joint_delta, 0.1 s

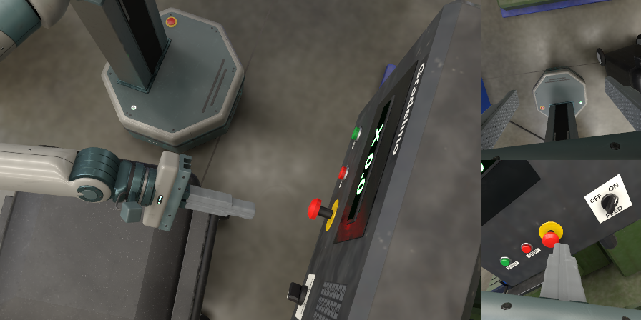R joints 74 114 -78 129 -115 13 -105, 514 -548 1287, 94 16 -29, -9 -73 -68, 0. L joints 123 4 -88 82 122 -98 80, 516 -85 1393, 0 0 -100, 0 -100 0, 128. Torso joints 835. Camera 535 -643 2116, -7 20 -98, 94 35 0

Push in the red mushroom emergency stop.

R541494456494459491532501 L500501500501500500500500
